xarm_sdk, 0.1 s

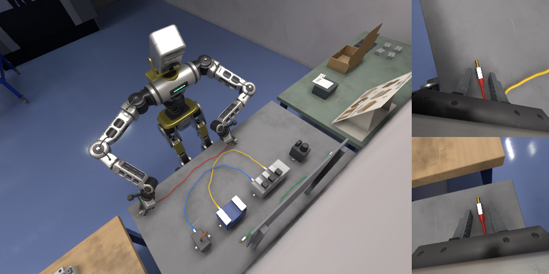R 381 -530 16, 0 -58 -82, -100 -1 0, 35. L 383 148 16, 21 43 -88, 90 -44 0, 35. Base. Camera 906 -339 1067, -52 29 -81, 62 78 -12
right.set_servo_cartesian([381.0, -530.2, 16.4, -179.9, -35.3, -89.6])
right.set_gripper_position(271)
left.set_servo_cartesian([383.0, 148.5, 16.4, 180.0, -28.8, 63.6])
left.set_gripper_position(271)
base.move(0.0, 0.0, 0.0)

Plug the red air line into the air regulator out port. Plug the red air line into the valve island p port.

right.set_gripper_position(1)
left.set_gripper_position(1)
